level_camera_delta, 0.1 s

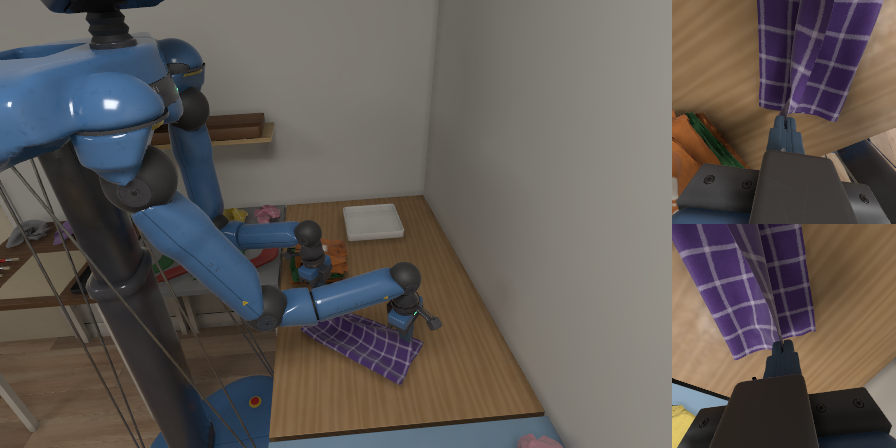R 150 804 728, 9 99 14, 61 -16 78, 2. L -84 805 902, 8 100 2, -61 7 -79, 2. Camera 895, -2 53 85, 100 5 0

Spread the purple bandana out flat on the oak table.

R500500500500500500499 L500500500500500500498
